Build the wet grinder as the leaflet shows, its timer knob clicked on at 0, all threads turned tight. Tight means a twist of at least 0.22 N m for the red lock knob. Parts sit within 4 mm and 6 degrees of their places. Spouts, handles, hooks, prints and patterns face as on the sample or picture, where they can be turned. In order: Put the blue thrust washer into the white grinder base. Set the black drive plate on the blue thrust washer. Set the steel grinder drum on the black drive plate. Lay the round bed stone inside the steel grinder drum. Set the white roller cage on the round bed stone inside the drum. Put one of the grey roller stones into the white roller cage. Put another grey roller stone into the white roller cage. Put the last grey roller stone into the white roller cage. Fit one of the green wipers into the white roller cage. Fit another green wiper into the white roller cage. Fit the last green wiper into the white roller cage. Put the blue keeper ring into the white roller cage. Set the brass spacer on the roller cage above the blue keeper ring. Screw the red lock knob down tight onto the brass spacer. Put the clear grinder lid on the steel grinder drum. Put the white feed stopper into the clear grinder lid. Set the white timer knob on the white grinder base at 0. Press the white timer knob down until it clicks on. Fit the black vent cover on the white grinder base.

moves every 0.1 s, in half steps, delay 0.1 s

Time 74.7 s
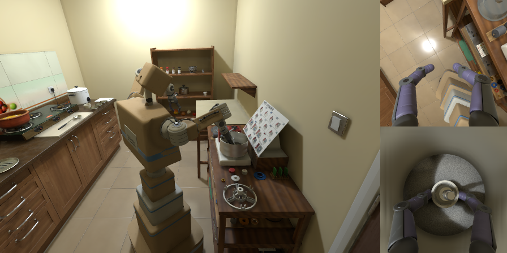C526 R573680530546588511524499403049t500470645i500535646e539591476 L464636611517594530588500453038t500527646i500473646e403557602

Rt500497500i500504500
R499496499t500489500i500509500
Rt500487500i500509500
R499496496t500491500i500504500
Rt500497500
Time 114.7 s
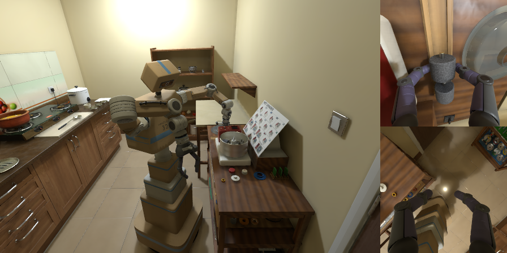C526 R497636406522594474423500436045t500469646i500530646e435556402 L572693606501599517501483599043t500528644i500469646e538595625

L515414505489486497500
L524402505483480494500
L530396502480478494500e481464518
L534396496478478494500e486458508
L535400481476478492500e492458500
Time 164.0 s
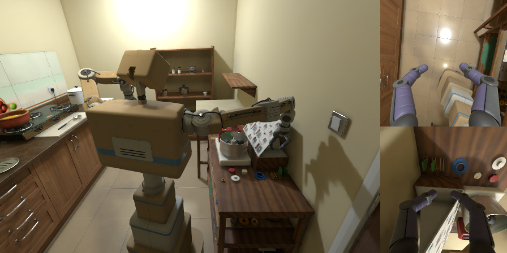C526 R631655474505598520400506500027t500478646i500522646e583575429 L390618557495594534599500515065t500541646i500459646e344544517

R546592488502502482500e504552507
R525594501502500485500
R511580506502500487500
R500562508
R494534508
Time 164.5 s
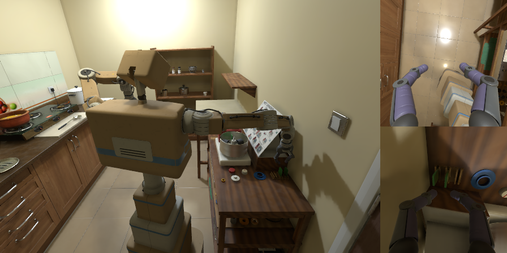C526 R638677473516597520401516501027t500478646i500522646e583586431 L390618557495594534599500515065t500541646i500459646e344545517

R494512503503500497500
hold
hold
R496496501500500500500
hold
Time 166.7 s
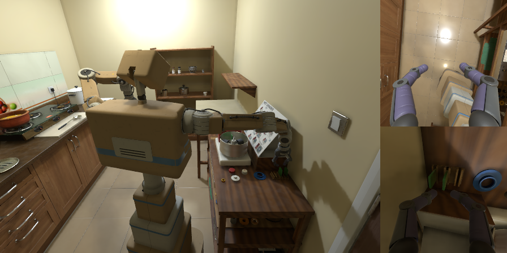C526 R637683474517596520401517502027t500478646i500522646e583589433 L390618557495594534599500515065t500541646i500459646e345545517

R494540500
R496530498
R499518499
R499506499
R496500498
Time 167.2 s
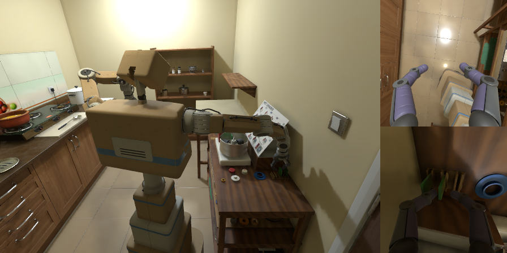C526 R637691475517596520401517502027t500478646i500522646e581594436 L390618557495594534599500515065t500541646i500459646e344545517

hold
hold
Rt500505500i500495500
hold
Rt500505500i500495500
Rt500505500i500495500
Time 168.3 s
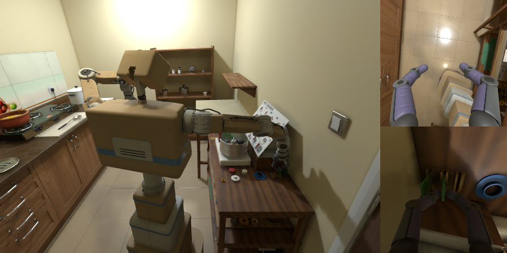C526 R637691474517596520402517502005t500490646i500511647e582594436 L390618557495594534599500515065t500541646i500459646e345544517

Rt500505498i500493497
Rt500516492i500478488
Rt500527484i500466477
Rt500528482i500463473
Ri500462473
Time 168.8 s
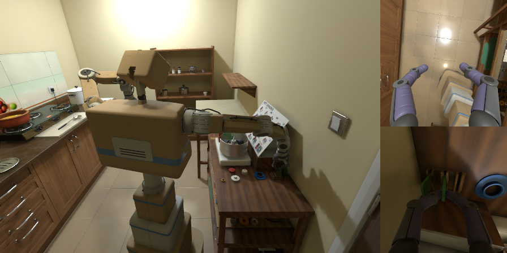C526 R637691474517596520402517502000t500492645i500508646e582594436 L390618557495594534599500515065t500541646i500459646e345545517

hold
hold
R497480500
R497466500
R494454500
R489444500499500501500
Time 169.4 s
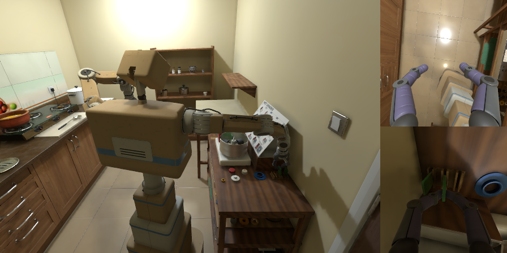C526 R637687475517596520402517502000t500492645i500508646e583591434 L390618557495594534599500515065t500541646i500459646e344545517

R470424503494498505500
R449410507491496508500
R426402511488492514500
R413402515484486518500
R407404521484478521500
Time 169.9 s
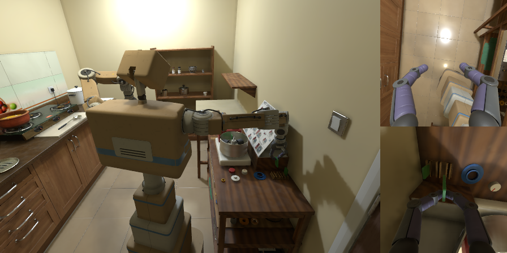C526 R626666477510598515401511497000t500492645i500508646e584579428 L390618557495594534599500515065t500541646i500459646e345545517

R401406529488472522500e492448538
R405416545494464520500e489446543
R413424562501456516500e484446553
R422436583507448513500e478450567
R433450598511444506500e472456578
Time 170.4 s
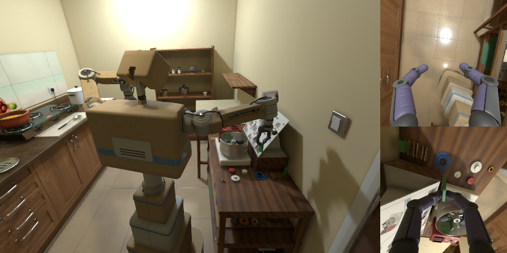C526 R602645488492599509406496465000t500492645i500508646e581566438 L390618557495594534599500515065t500541646i500459646e345544517

R442468614515440502500
R453492617516440499500
R465528606513442496500
R473558591510446496500
R482572555506462497500
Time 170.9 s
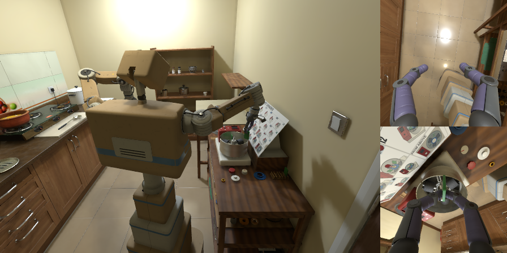C526 R590644517485598514437501422000t500492645i500508646e570566463 L390619557495594534599500515065t500541646i500459646e345544517

R494570522504478499500e479560545
R499558501503490500500
R500546494
R499522496
R497506497501502499500
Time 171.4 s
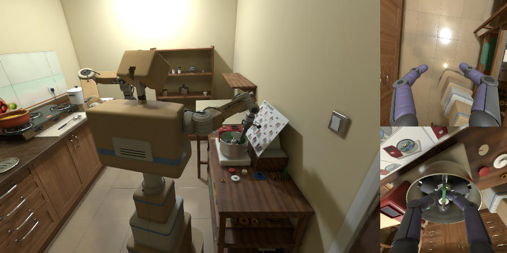C526 R588659522483598513450503413000t500493645i500508646e567576469 L390618557495594534599500515065t500541646i500459646e344544517

hold
hold
hold
hold
R497496494
hold
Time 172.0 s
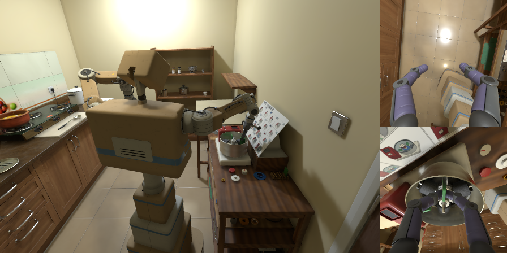C526 R588660522484598513449503414000t500493645i500508646e568576468 L390619557495594534599500515065t500541646i500459646e344545517

hold
hold
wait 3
R499508493494500503500
R497514494491498505500
R496514498494498503500
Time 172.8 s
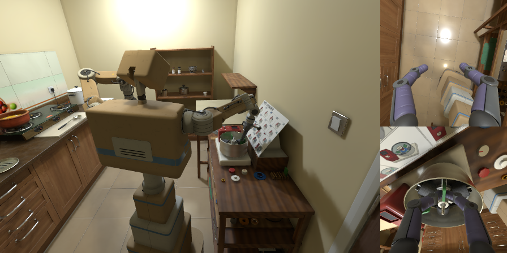C526 R589662522482598510450499414000t500493645i500508646e564579473 L390618557495594534599500515065t500541646i500459646e344545517

R496512498
R497508494
hold
hold
Rt500526484i500462472
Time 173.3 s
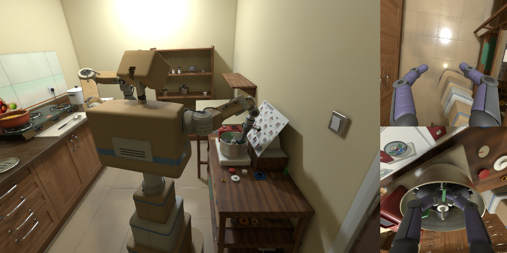C526 R588664522482598509450499413000t500492645i500508646e563581474 L390618557495594534599500515065t500541646i500459646e344544517

R496498496
R496502496
R496508496
R496510496
R496510496
hold
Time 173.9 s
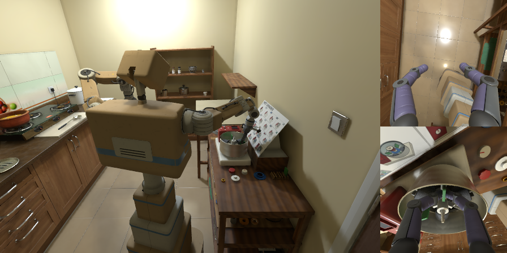C526 R588666522482598509450499413000t500492645i500508646e563582474 L390619557495594534599500515065t500541646i500459646e344545517

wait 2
Rt500514493i500478488
Rt500501500i500499500
Rt500498500i500502500
Rt500496500i500503500
Rt500493500i500506500
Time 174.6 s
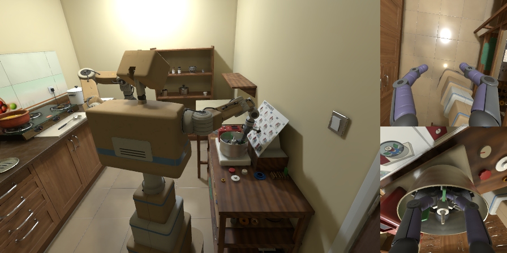C526 R588667522482598509450499413004t500490645i500511646e563582474 L390619557495594534599500515065t500541646i500459646e344545517

Rt500492500i500507500
Rt500495500i500505500
hold
hold
R496494496
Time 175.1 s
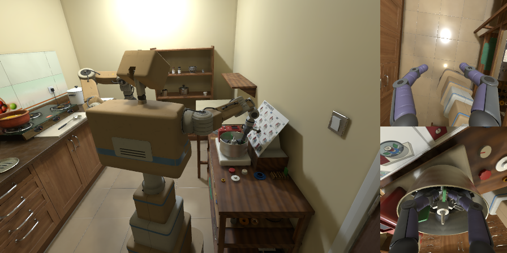C526 R588667522482598509450499413018t500482645i500517646e563582474 L390619557495594534599500515065t500541646i500459646e344544517

hold
R496494496
hold
hold
hold
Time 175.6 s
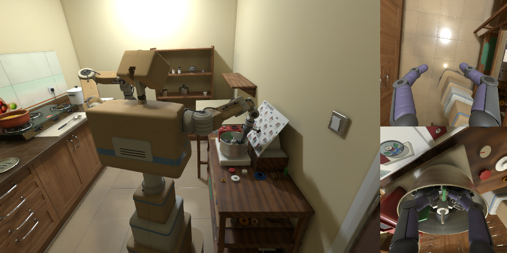C526 R588666522482598509450499413018t500482645i500517646e563582474 L390619557495594534599500515065t500541646i500459646e344544517

hold
hold
hold
hold
hold
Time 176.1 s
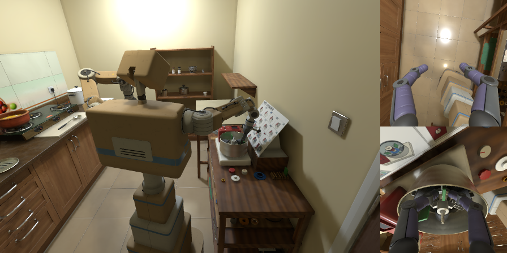C526 R588666522482598509450499413018t500482645i500517646e563582474 L390619557495594534599500515065t500541646i500459646e344544517

hold
R497494497
R497476497
R496454493
R499430479501504501500
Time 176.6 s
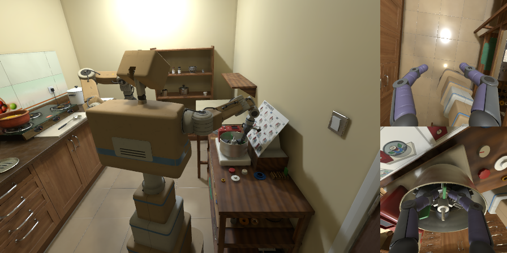C526 R589662522482598509450499413018t500482645i500517646e563579473 L390619557495594534599500515065t500541646i500459646e344544517

R507414458501508501500
R518422426503514503500
R529440396504520507500
R543458378505526509500
R551470379504530507500
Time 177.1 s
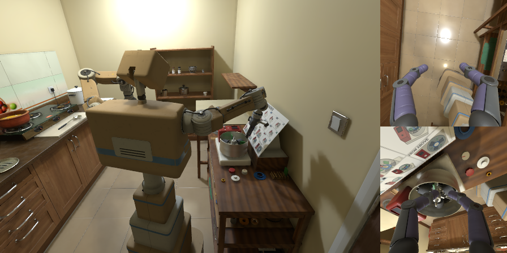C526 R596645502480597516438500422018t500482645i500517646e578568447 L390618557495594534599500515065t500541646i500459646e344545517

R561484386504534504500
R572494395501538501500
R581510411500542497500
R592522425499546493500
R598544444498550489500
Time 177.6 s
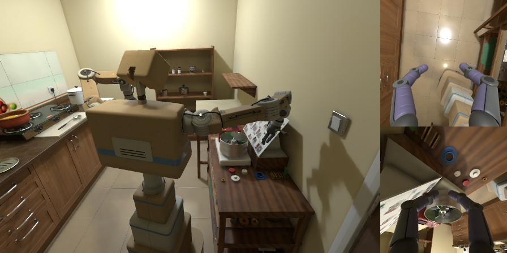C526 R617646478487596525414502449018t500482645i500517646e583572428 L390618557495594534599500515065t500541646i500459646e345545517

R598562464496552484500
R587580485496550481500
R572594498496548481500
R547602503498542483500
R523596504498534486500
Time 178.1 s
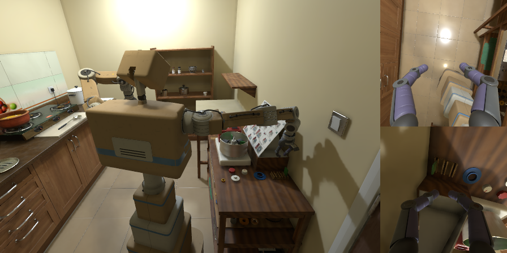C526 R638668473510597522401513489019t500482645i500517646e583583433 L390619557495594534599500515065t500541646i500459646e344545517

R507572502499522490500
R499548501500512494500
R496524501503506497500
hold
R496498498
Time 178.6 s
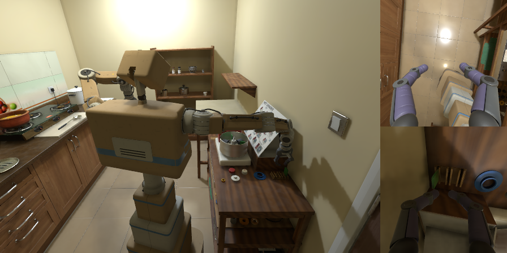C526 R639680473517596521401517501019t500482645i500517646e583589433 L390618557495594534599500515065t500541646i500459646e344545517

hold
hold
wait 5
R496496501
hold
hold
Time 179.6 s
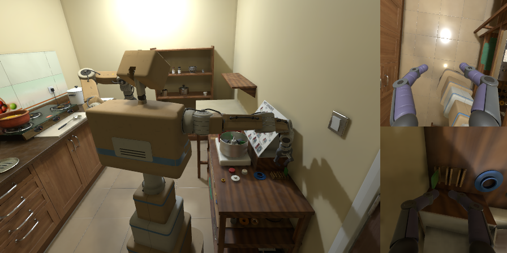C526 R639680474517596521401517501019t500482645i500517646e583589433 L390618557495594534599500515065t500541646i500459646e345545517

hold
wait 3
Rt500487500i500513500
Rt500475500i500525500
Rt500470500i500531500
Ri500522500
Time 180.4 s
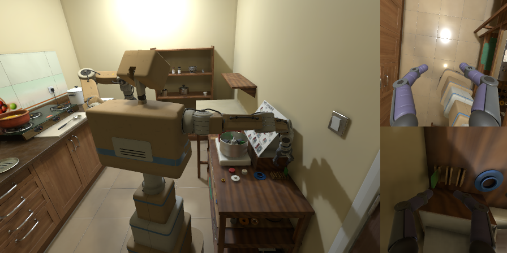C526 R639680474517596521401517501063t500459646i500538647e583589433 L390618557495594534599500515065t500541646i500459646e345545517

Rt500490500
hold
hold
hold
R497504500499502499500
R496520501
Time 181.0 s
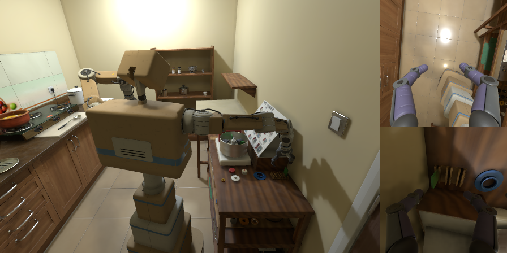C526 R639681474517596520402517501084t500449646i500550647e583589434 L390618557495594534599500515065t500541646i500459646e345545517

R496534501500502500500
R497540500
R496534498
R496524498
R496512498
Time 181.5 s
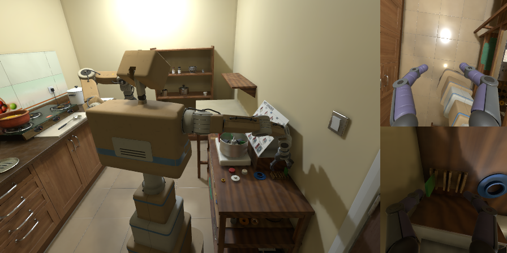C526 R639690474517596520401517502084t500449646i500550647e581596438 L390618557495594534599500515065t500541646i500459646e344545517

hold
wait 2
R497496497t500507500i500495500
hold
Ri500495500
Rt500501500i500495500
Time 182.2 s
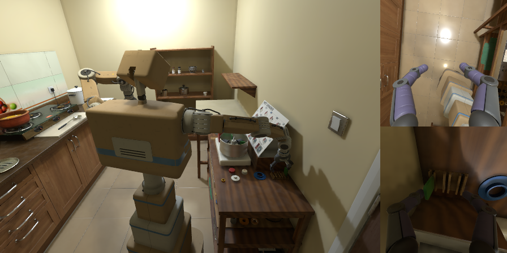C526 R639691474517596520402517502075t500455646i500546647e580597439 L390618557495594534599500515065t500541646i500459646e345545517

Ri500495500
Rt500496500i500495500
Ri500495500
Ri500495500
Ri500495500
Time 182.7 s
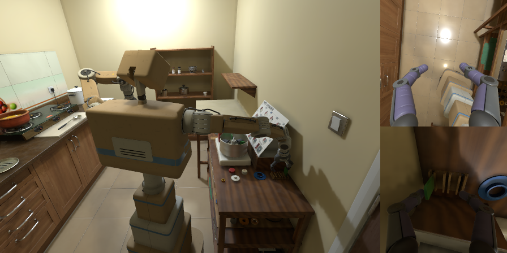C526 R639691474517596520402517502070t500452646i500539647e580597439 L390618557495594534599500515065t500541646i500459646e345545517

Ri500495500
Ri500495500
Ri500495500
Ri500495500
Ri500495500
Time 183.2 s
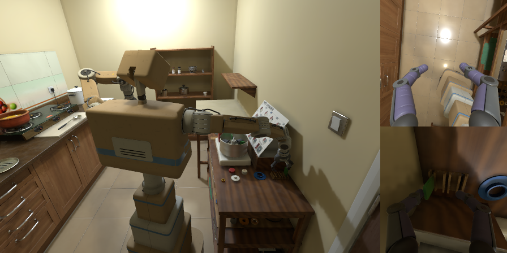C526 R639691474517596520402517502064t500452646i500532647e580597439 L390618557495594534599500515065t500541646i500459646e345545517

Ri500495500
Ri500495500
Ri500495500
Ri500495500
Ri500495500
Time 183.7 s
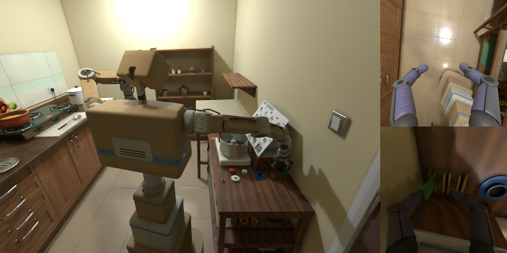C526 R639691474517596520402517502057t500452646i500525647e580597439 L390618557495594534599500515065t500541646i500459646e345545517

Ri500495500
Ri500495500
Ri500495500
Ri500495500
Ri500495500
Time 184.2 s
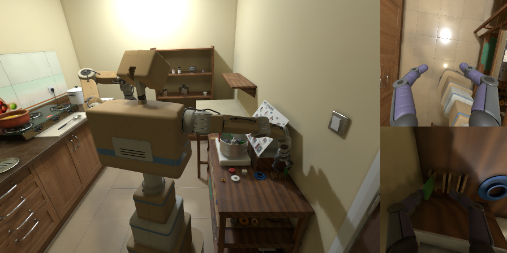C526 R639691474517596520402517502049t500452646i500517647e580597439 L390618557495594534599500515065t500541646i500459646e345545517

Ri500495500
Ri500494500
Ri500494500
Ri500494500
Ri500494500
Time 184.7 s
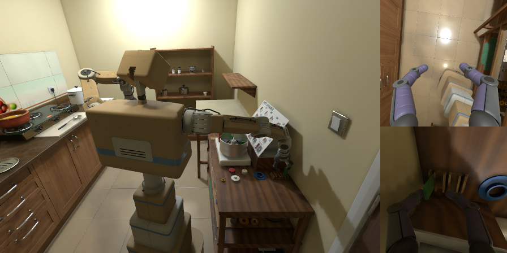C526 R639691474517596520402517502041t500452646i500509647e580597439 L390618557495594534599500515065t500541646i500459646e345545517

Rt500506500i500494497
Rt500517499i500482491
Rt500505500i500499500
Rt500505500
Rt500510499i500494498
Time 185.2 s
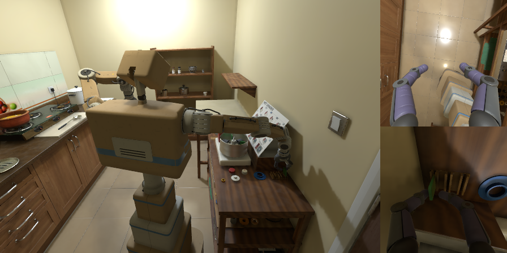C526 R639691474517596520402517502021t500462646i500499644e580597439 L390618557495594534599500515065t500541646i500459646e345545517

Rt500523495i500475484
Rt500502500i500501500
Rt500508498i500492496
Rt500520493i500480487
Rt500526490i500471477
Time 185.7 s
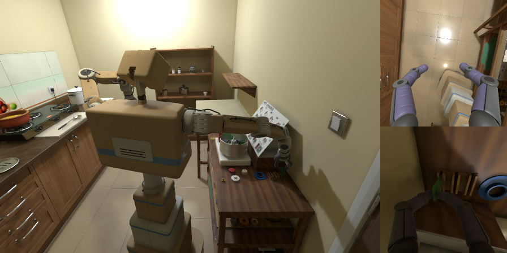C526 R639691474517596520402517502002t500474644i500492641e580597439 L390618557495594534599500515065t500541646i500459646e345545517

hold
Rt500526490
hold
hold
R496482498i500472477
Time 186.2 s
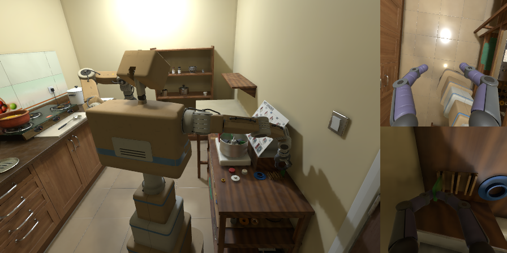C526 R639691474517596520402517502000t500475645i500491641e580597439 L390618557495594534599500515065t500541646i500459646e345545517

R496466498
R497456497500494500500
R494450497501484501500
R490432493503464503500
R486416488505446506500
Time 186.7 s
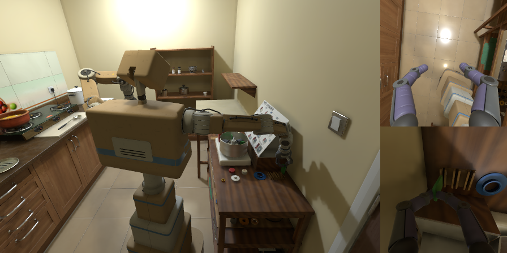C526 R639682474515596522402517494000t500475645i500491641e583589433 L390618557495594534599500515065t500541646i500459646e345545517

R474416483507434510500
R460420483508428509500
R448428488511426509500e500472508
R435438495511424509500e496480523
R426446509511422506500
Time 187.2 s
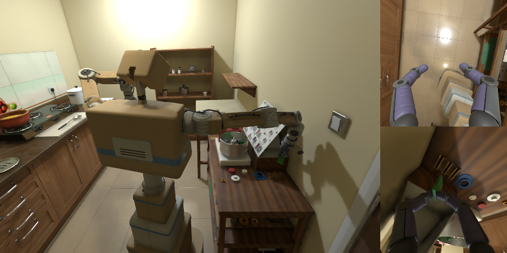C526 R630662471491594532422513438000t500475645i500491641e583580432 L390618557495594534599500515065t500541646i500459646e345545517

R419450515511422503500
R410454526511422500500
R404456535510422499500
R396458547507422496500
R396460558504428493500
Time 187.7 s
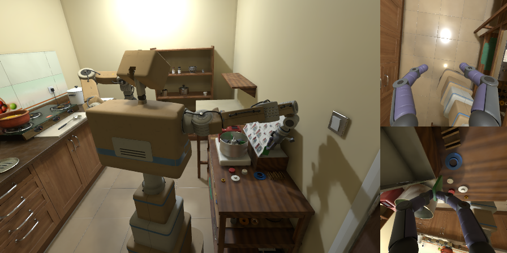C526 R608651477470592526480521404000t500475645i500491641e583572431 L390618557495594534599500515065t500541646i500459646e345545517

R397462568500434489500
R394464577496440487500e484460553
R399470580493454487500e475456575
R404476584491462487500e464462596
R409488590488470487500
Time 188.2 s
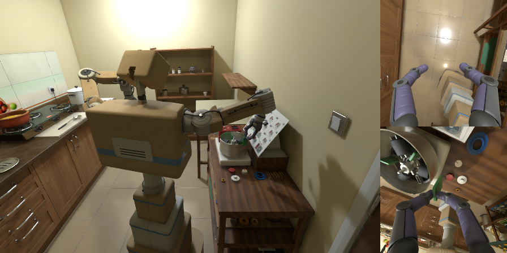C526 R582642496471596507534517407000t500475645i500491641e578562445 L390619557495594534599500515065t500541646i500459646e345544517

R412502593486478488500
R423528585489486491500
R439552573493490493500
R466564543
R488562514500500497500
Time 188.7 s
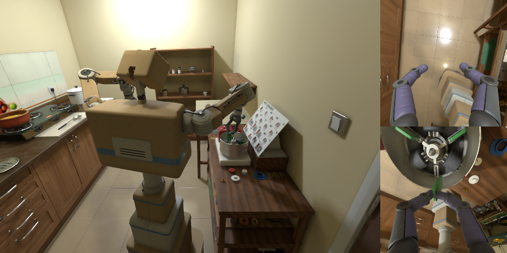C526 R562650518480598493550504413000t500475645i500491641e563565471 L390619557495594534599500515065t500541646i500459646e345544517

R499552499
R502538496
R502520496
hold
R497498497
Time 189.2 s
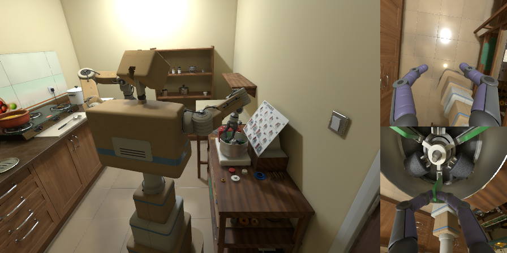C526 R562660518481598493549503413000t500475645i500491641e563571473 L390618557495594534599500515065t500541646i500459646e344544517

hold
hold
hold
R502498496i500472476
hold
hold
